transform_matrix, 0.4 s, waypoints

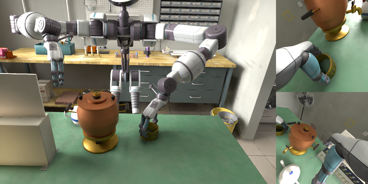R 649 -286 1139, 0 0 -100, 95 30 0, 119, tips 22 -24 146, 29 138 150, 6 140 149. L 693 166 868, 0 1 -100, -79 62 1, 92, tips 22 -2 154, 30 -115 155, 6 -114 155. Base. Camera 1518 78 1482, -90 2 -43, 1 100 2
right matrix: -0.301 0.954 0.003 0.649 0.954 0.301 0.002 -0.286 0.001 0.003 -1.000 1.139; gripper: 0.119; thumb: 0.022 -0.024 0.146; index: 0.029 0.138 0.150; middle: 0.006 0.140 0.149
left matrix: -0.616 -0.788 -0.003 0.693 -0.788 0.616 0.005 0.166 -0.002 0.006 -1.000 0.868; gripper: 0.092; thumb: 0.022 -0.002 0.154; index: 0.030 -0.115 0.155; middle: 0.006 -0.114 0.155
base: 0.000 0.000 0.000

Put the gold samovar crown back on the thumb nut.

right matrix: -0.224 0.975 0.002 0.609 0.975 0.224 0.001 -0.266 0.001 0.002 -1.000 1.069; thumb: 0.021 -0.024 0.146; index: 0.030 0.143 0.146; middle: 0.006 0.139 0.150
left matrix: -0.617 -0.787 0.003 0.693 -0.787 0.617 -0.002 0.166 0.000 -0.003 -1.000 0.918; gripper: 0.077; thumb: 0.023 -0.045 0.151; index: 0.029 -0.087 0.154; middle: 0.006 -0.098 0.154
